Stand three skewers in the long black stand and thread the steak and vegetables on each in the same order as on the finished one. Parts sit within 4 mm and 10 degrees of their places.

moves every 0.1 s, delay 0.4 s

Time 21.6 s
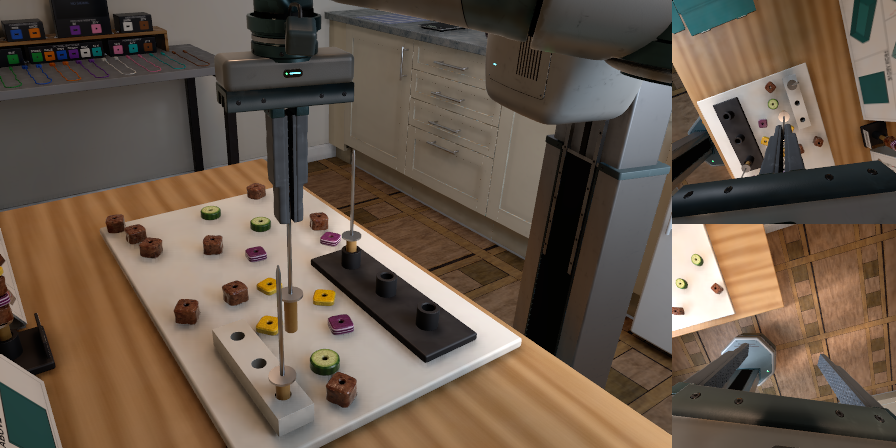C527 R479552587500600500483500599128e527463655 L489569396499600499408499462004e571513374

L546498547
L538498539
L527499527
hold
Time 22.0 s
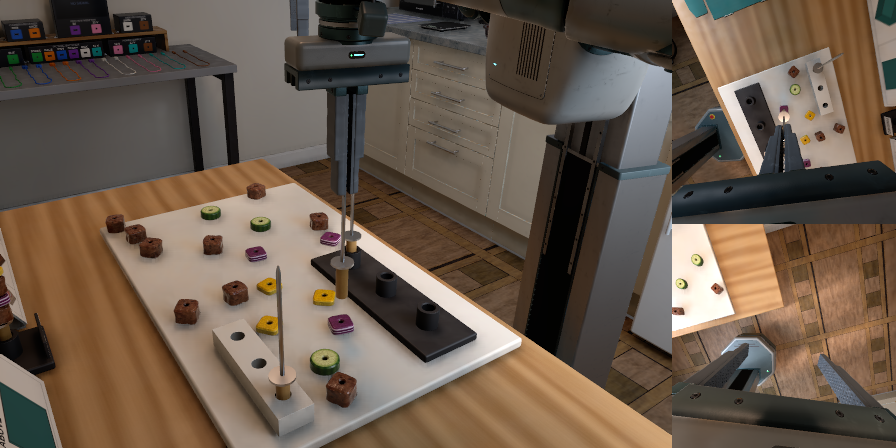C527 R479552587500600500483500599128e527462654 L503568410499600499408499462004e579512371

hold
hold
hold
L501505502
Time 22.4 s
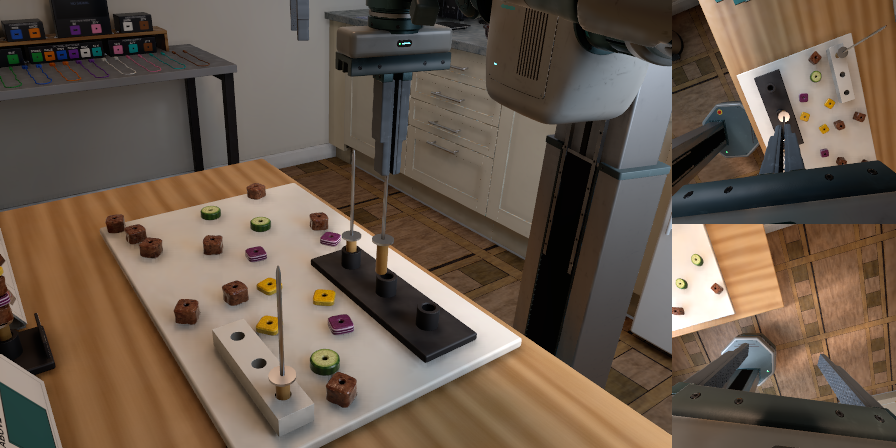C527 R479552587500600500483500599128e527462654 L517568425500600499408499462004e581511370

L501511502
L500518502
L500521501
L501521501e501508498
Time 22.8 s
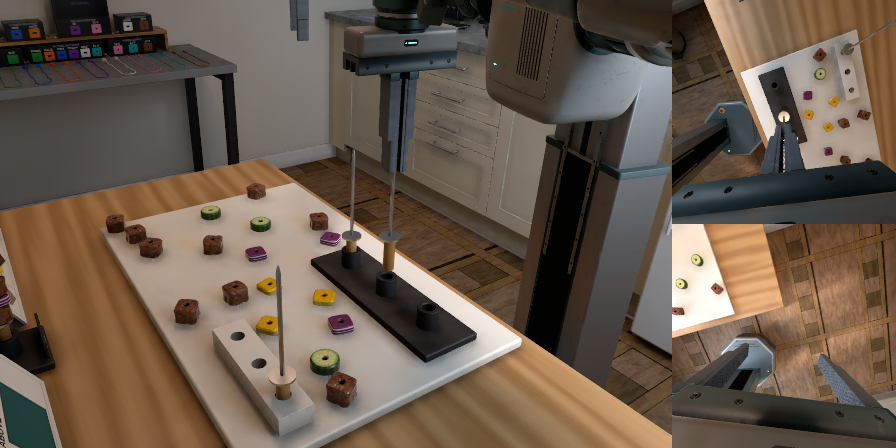C527 R479552587500600500483500599128e527462654 L519568427500600500408500462004e581511370

L502518501
L502512501
hold
L501501500501500500500
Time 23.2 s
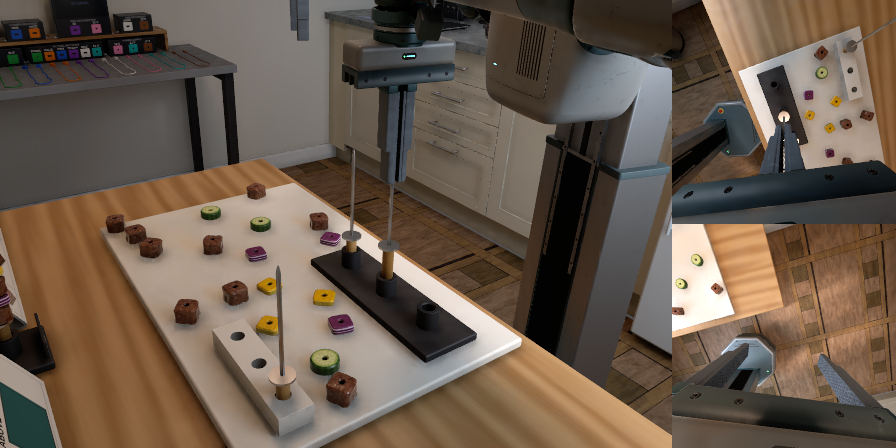C527 R479552587500600500483500599128e527462654 L519572427500600500408500462004e581514370

hold
hold
L501499501
L501499501500500500526
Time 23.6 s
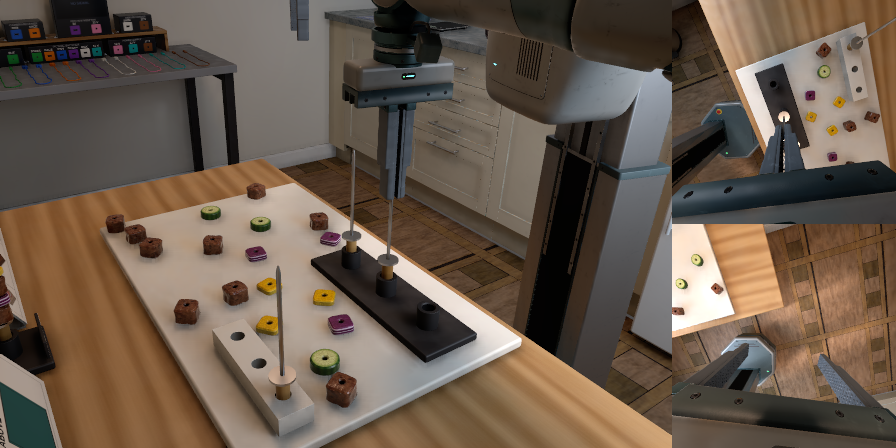C527 R479552587500600500483500599128e527462654 L519578427500600499408500462004e581515370

L501498501
L501491501
L501480500
L499464496500501500500
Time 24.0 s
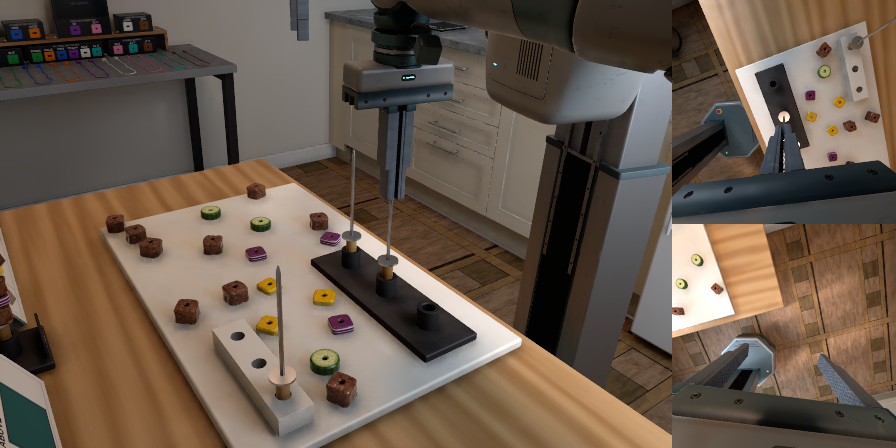C527 R479552587500600500483500599128e527463654 L519578427500600500408500462004e581515370

L495449490500503500500
L488446478500505500500
L480455463500506500500e500483503
L473472450500507500500e501492501
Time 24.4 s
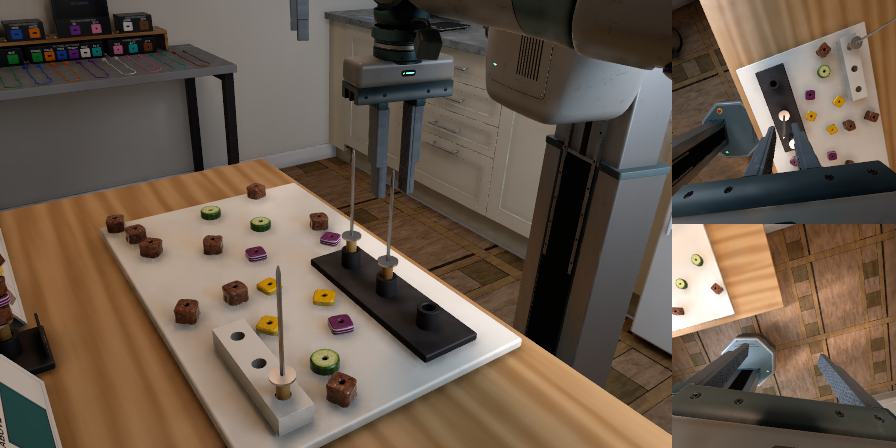C527 R479552587500600500483500599128e527463654 L519576427500600500408500462030e581515370

L468487441500507500500e498498501
L466500438500507500500e495504501
L465507437499507501500
L465511437499507501500
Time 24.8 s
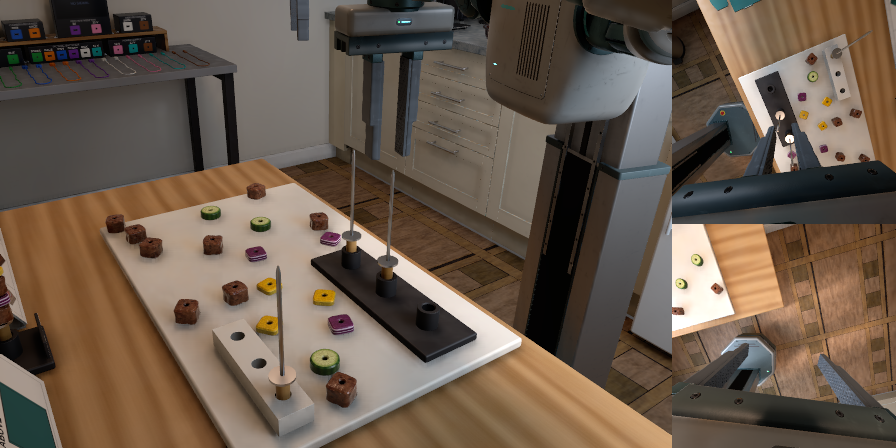C527 R479552587500600500483500599128e527462654 L515560422500600500406500466030e581509370

L465513436499508501500
L465515436499508501500
L465517438498508501500
L470520446498506501500
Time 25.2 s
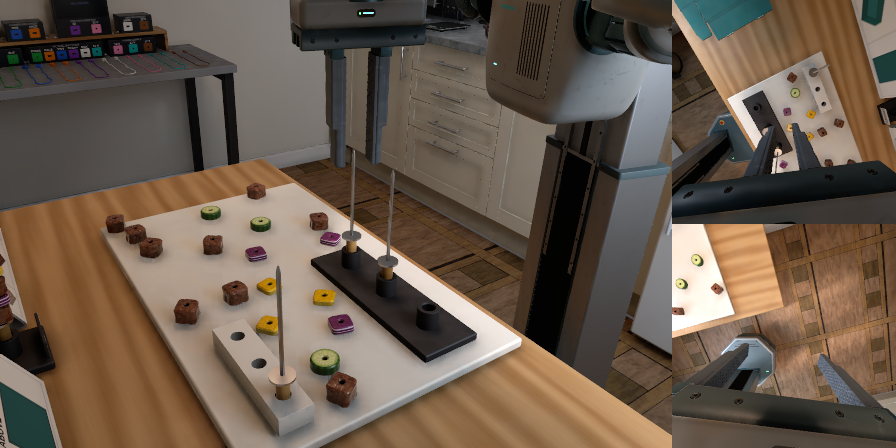C527 R479552587500600500483500599128e527462654 L504558403501600501404501474030e581509370

L478523460
L488521476
L495514489
L499506496499501500500
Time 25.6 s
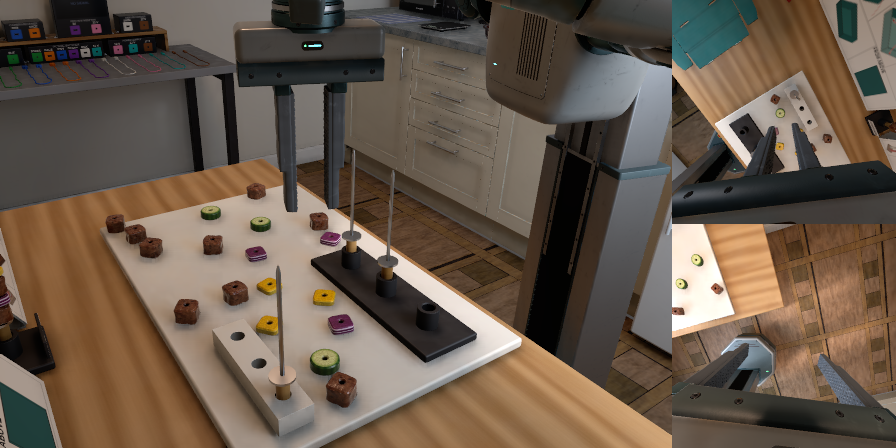C527 R479552587500600500483500599128e527462654 L492562382500600502402501482030e575511372

hold
hold
hold
L501512501
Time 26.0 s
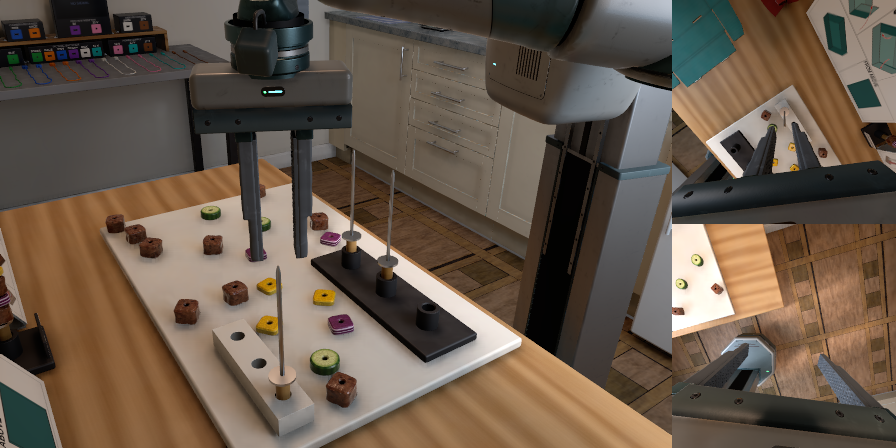C527 R479552587500600500483500599128e527462654 L486569372500600501401500485030e571514374

L501524501
L501533500
L501533500
L501523500
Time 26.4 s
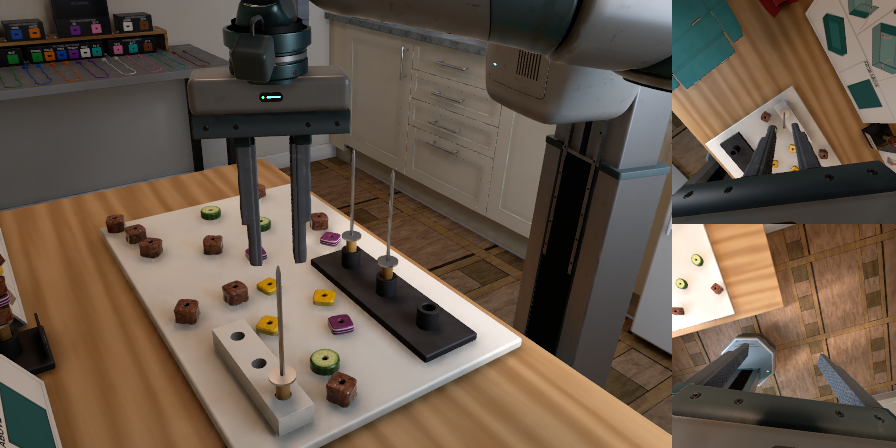C527 R479552587500600500483500599128e527462654 L486569371501600500401501486030e571514374

L501512501
hold
hold
hold
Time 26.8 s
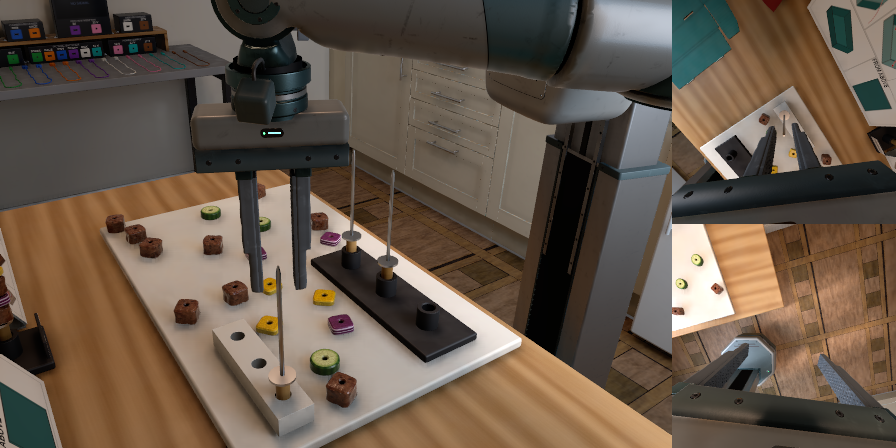C527 R479552587500600500483500599128e527462654 L486577371501600500401501486030e571518373

hold
L501499501500500501470
hold
hold
L501499500500500500500
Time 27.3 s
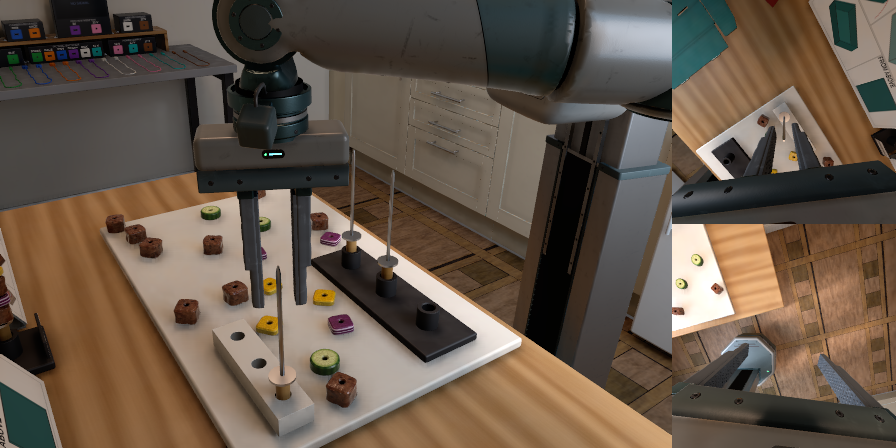C527 R479552587500600500483500599128e527462654 L486581371500600500401501486030e571520373

L501493500
L501481500
L507471506e503486500
L519466516e512483496
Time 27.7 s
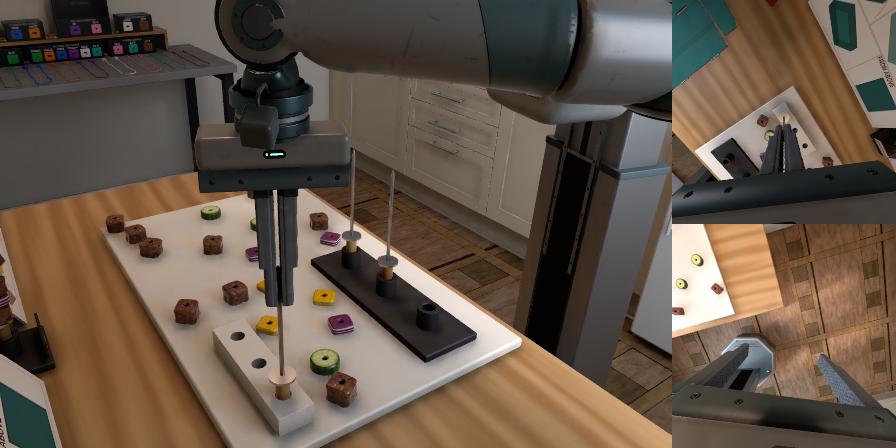C527 R479552587500600500483500599128e527462654 L486581372500600500401500486004e572520373

L533471527
L546479536
L552488541
L555494544
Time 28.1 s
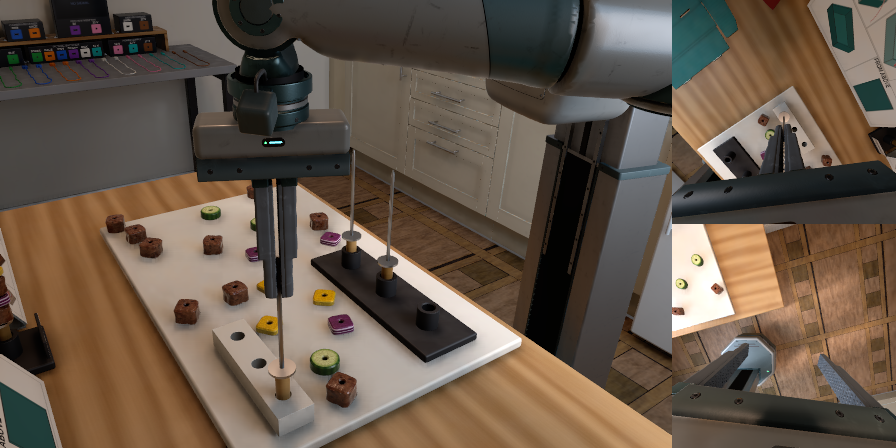C527 R479552587500600500483500599128e527462654 L486579371500600500401500486004e572518373

L555496545
L555497545
L555497545
L555497544e529499495
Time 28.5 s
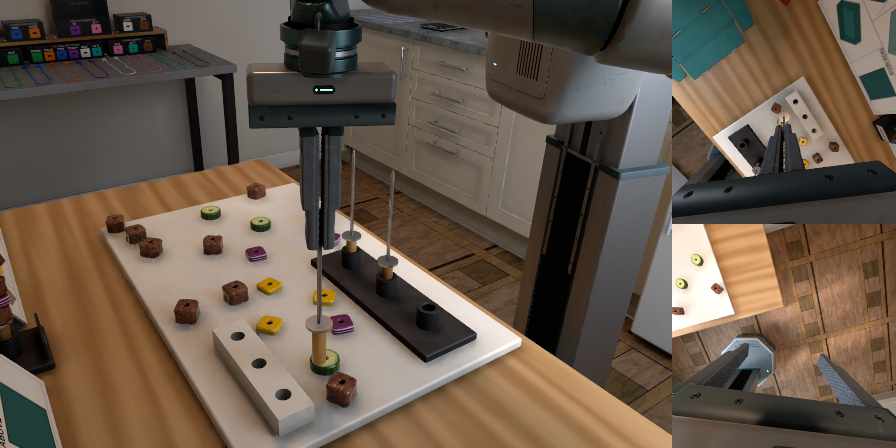C527 R479552587500600500483500599128e527462655 L498569381499600499401499486004e582515369

L550497540e526497496
L542498534
L530499524
hold
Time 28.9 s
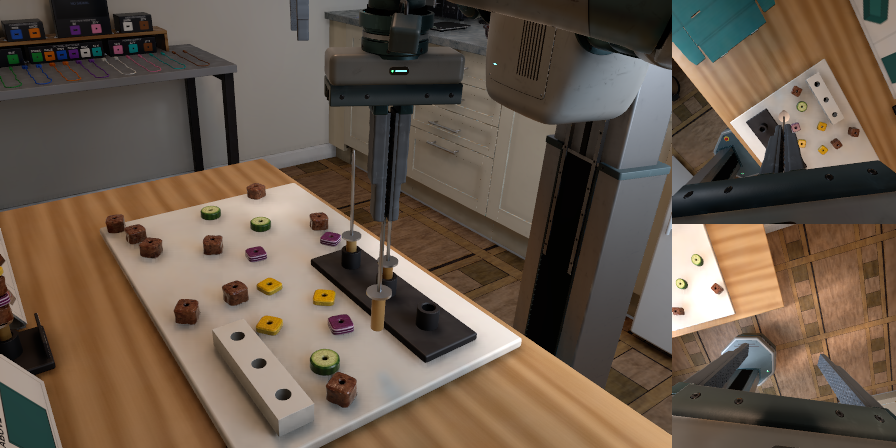C527 R479552587500600500483500599128e527462654 L515569395499600499401499486004e595516366

hold
L503499502
hold
hold
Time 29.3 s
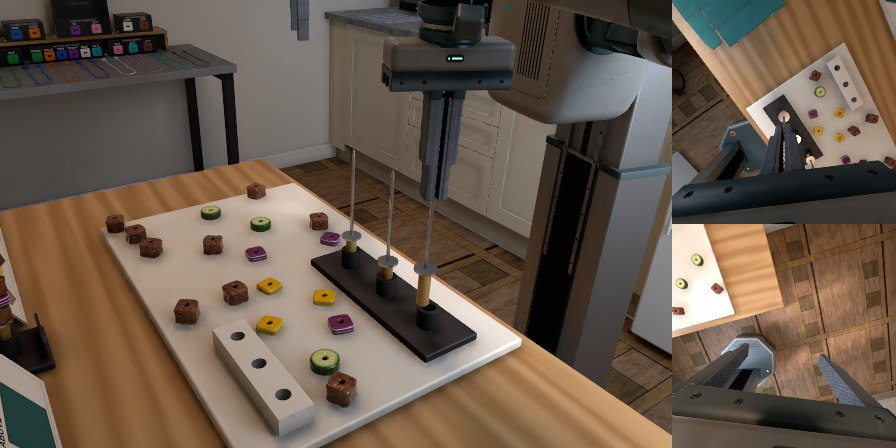C527 R479552587500600500483500599128e527462654 L530568407499600500401499486004e602515365

L501505501
L501512502
L501518502
L501521501
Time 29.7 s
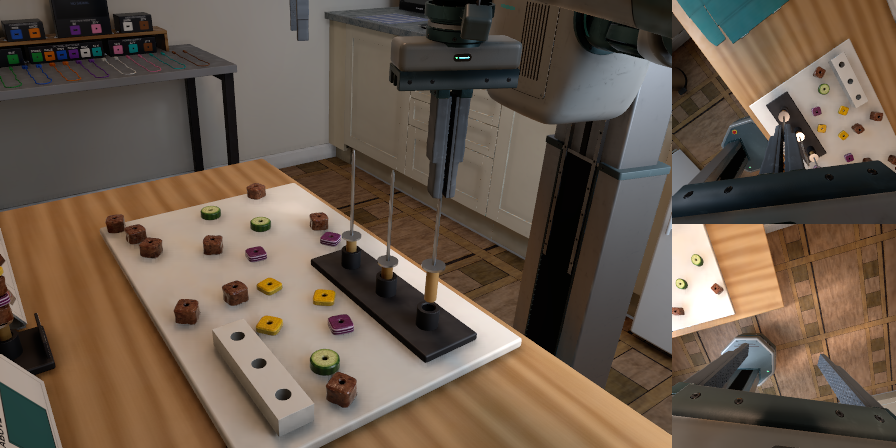C527 R479552587500600500483500599128e527462654 L531568408500600500401500486004e603515365

L501520500
L502519500
L501512501
L501506501
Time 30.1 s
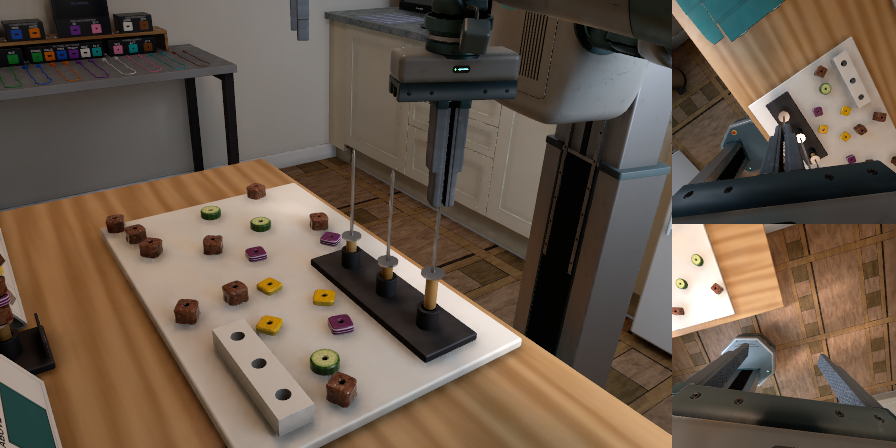C527 R479552587500600500483500599128e527462654 L531571408500600500401500486004e603516364

hold
hold
hold
L501498500500500500540
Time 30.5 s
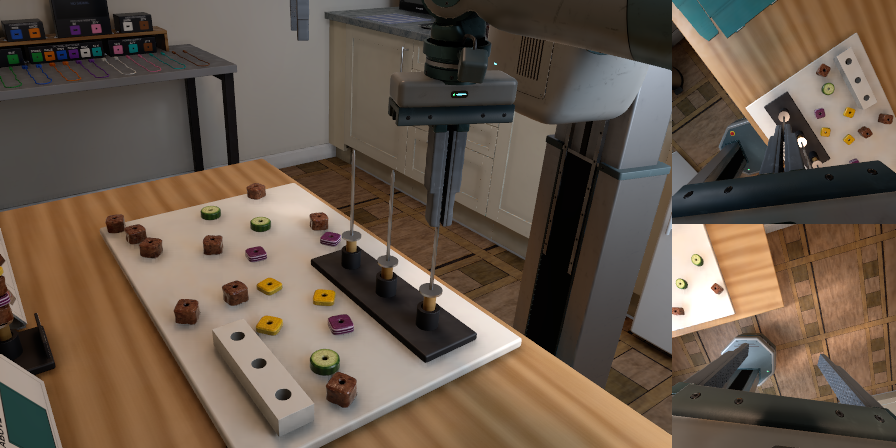C527 R479552587500600500483500599128e527462654 L531578408500600500401500486004e604519364

L501496500500500500540
L501487500500500500534
L500475500500501500500
L495462495500505500500
L489457488500509500500
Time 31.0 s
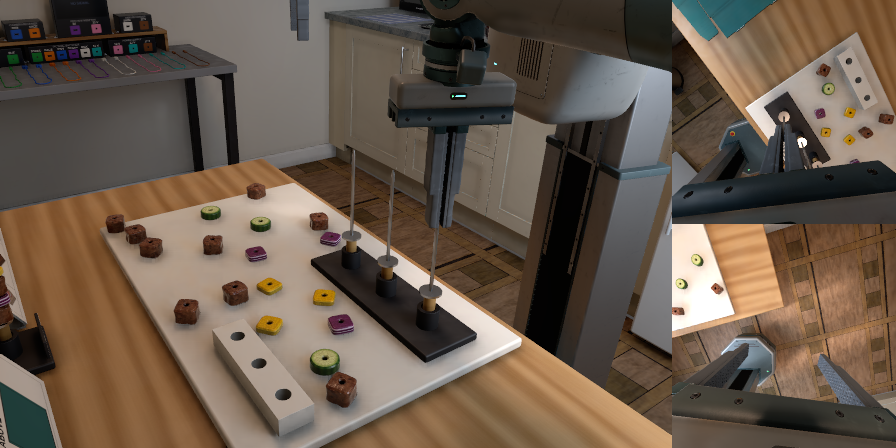C527 R479552587500600500483500599128e527462654 L531578408500600500401500486004e604519364

L480477478500514500500
L473505469500516500500e487500502
L469531465500518500500
L469544464499518500500
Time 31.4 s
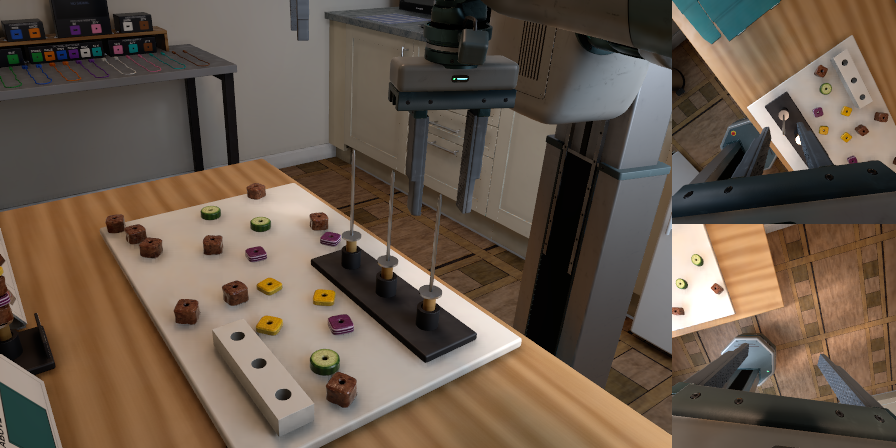C527 R479552587500600500483500599128e527462654 L531572408500600500401500487049e603517364

L470549465499518500500
L471552466499518501500
L471552467499518501500
L471553467499518501500
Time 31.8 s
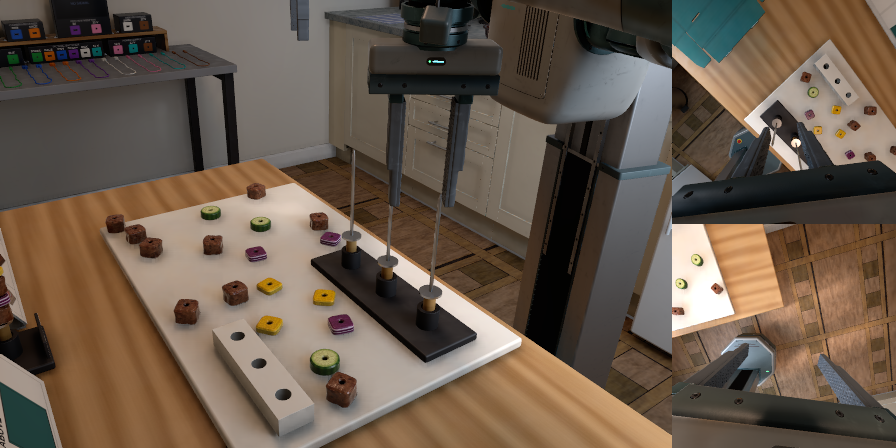C527 R479552587500600500483500599128e527462654 L523569399500600501400500504049e599516365

L472554468499518501500
L474553470499517501500e479516505
L481547478499512501500e481515505
L489538486499507501500
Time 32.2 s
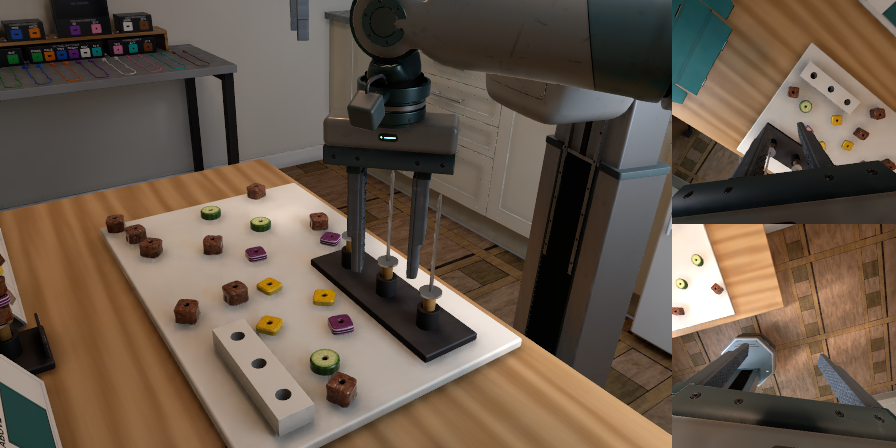C527 R479552587500600500483500599128e527462654 L513585388501600501403501524049e595522365

L496524494
hold
hold
hold
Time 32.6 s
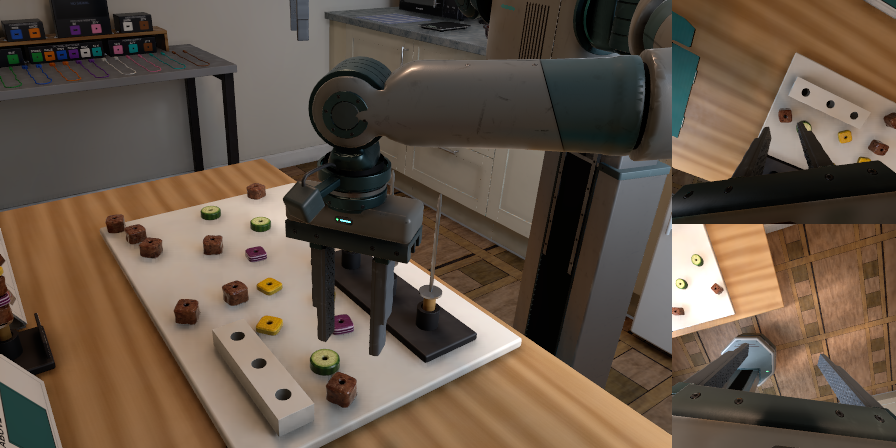C527 R479552587500600500483500599128e527462654 L504602379501600501409501542049e588528367

hold
L500506500
L500513500
L501518500
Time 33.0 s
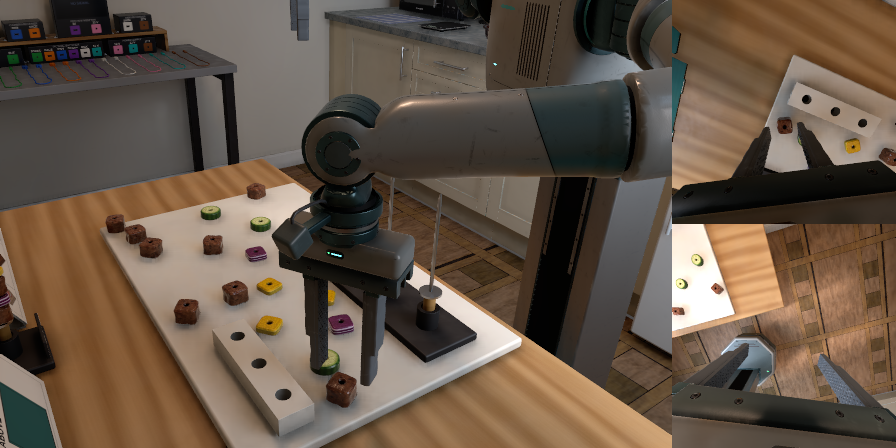C527 R479552587500600500483500599128e527462654 L503609377500600500410500544049e587530367

L501518500
L501513500
hold
hold
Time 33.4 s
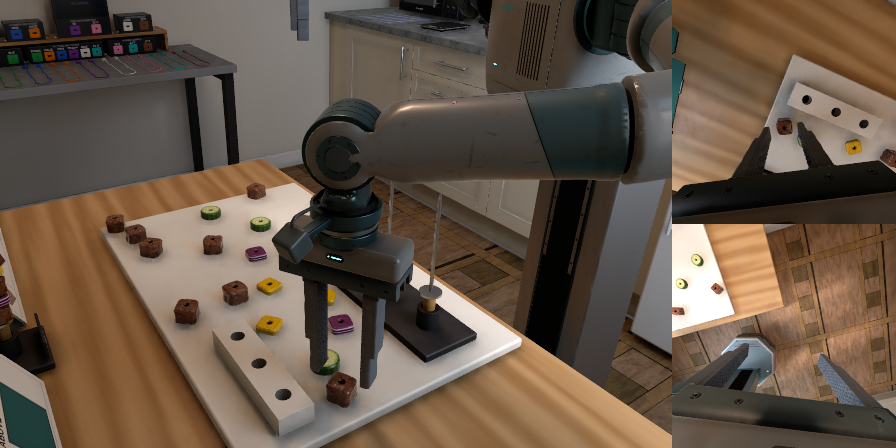C527 R479552587500600500483500599128e527462654 L503610377500600500410500544049e587531367

hold
L501499501
hold
L501499501500500500478
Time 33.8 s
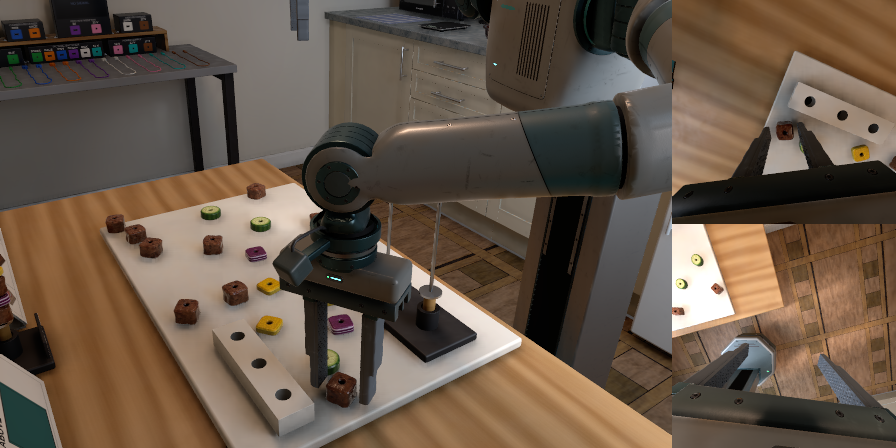C527 R479552587500600500483500599128e527462654 L503615377500600500410500544049e586533368

hold
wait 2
L501492501500501500500
L503480503
L508464509500504500500
